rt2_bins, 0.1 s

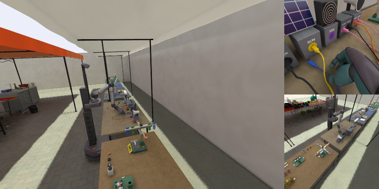R 510 -211 22, 51 23 -83, 41 -91 0, 7, tips 15 31 124, 16 63 126, 6 43 74, -10 40 66, -21 39 60. Base. Camera 266 -2136 882, 28 92 -27, 95 -31 -5

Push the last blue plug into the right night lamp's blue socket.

0 128 128 127 128 128 128 237 128 128 128 128 128 128 128 128 128 128 128 128 128 128 128 128 128 128
